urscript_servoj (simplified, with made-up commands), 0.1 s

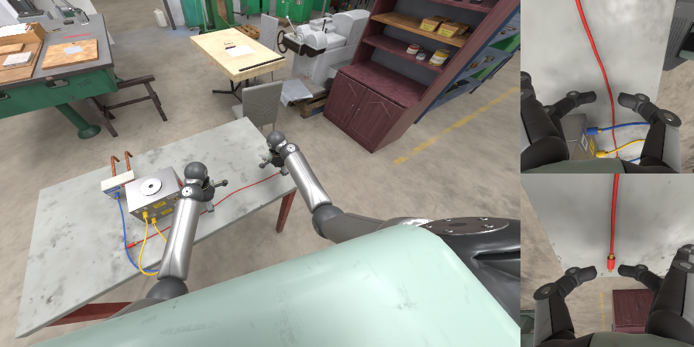R joints 23 6 -5 76 -21 -95 5, 609 -261 58, 7 -16 -98, 95 32 2, 28, tips 0 -24 129, 23 100 132, 0 22 131, -23 103 129. L joints 13 -4 -17 89 -3 -102 21, 521 96 57, 1 1 -100, -100 -3 -1, 28, tips 0 24 129, 23 -102 129, 0 -22 131, -23 -102 130. Torso joints 921. Base. Camera 125 -21 777, 55 -16 -82, -28 -96 0
right: servoj([0.4084, 0.1062, -0.0949, 1.3228, -0.3662, -1.6621, 0.0939])
right: rq_move(198)
right: set_thumb([0.000, -0.024, 0.129])
right: set_index([0.023, 0.100, 0.132])
right: set_middle([0.000, 0.022, 0.131])
right: set_ring([-0.023, 0.103, 0.129])
left: servoj([0.2225, -0.0654, -0.2947, 1.5555, -0.0446, -1.7810, 0.3735])
left: rq_move(197)
left: set_thumb([0.000, 0.024, 0.129])
left: set_index([0.023, -0.102, 0.129])
left: set_middle([0.000, -0.022, 0.131])
left: set_ring([-0.023, -0.102, 0.130])
set_torso([0.921])
set_base([0.000, 0.000, 0.0000])

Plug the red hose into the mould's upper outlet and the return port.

right: servoj([0.4632, 0.1097, -0.1078, 1.2035, -0.3290, -1.6117, 0.1200])
right: rq_move(199)
right: set_thumb([0.000, -0.023, 0.129])
right: set_index([0.023, 0.103, 0.128])
right: set_middle([0.000, 0.023, 0.131])
left: servoj([0.2345, -0.0680, -0.2923, 1.5082, -0.0008, -1.7386, 0.4335])
left: set_ring([-0.023, -0.103, 0.129])
set_base([0.000, 0.000, -0.0001])
